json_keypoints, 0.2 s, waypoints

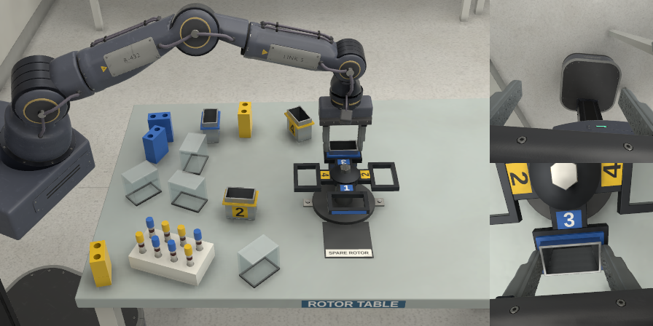R 389 -735 102, 2 1 -100, -42 91 0, 63. L 434 185 363, 0 0 -100, 0 -100 0, 110. Base. Camera -719 -1106 1015, 67 38 -64, 45 -89 -5
{"right": {"points": [386.6, -736.0, 222.1, 406.8, -772.7, 102.1, 371.5, -697.1, 102.1]}, "left": {"points": [434.4, 185.3, 482.7, 434.1, 120.4, 362.6, 434.1, 250.4, 362.8]}, "base": [0.0, 0.0, 0.000]}

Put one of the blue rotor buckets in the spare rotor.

{"right": {"points": [386.3, -735.9, 220.8, 408.9, -777.2, 100.8, 369.0, -691.6, 100.9]}, "left": {"points": [434.4, 185.3, 482.6, 434.2, 120.4, 362.6, 434.2, 250.4, 362.6]}, "base": [0.1, -0.1, 0.000]}
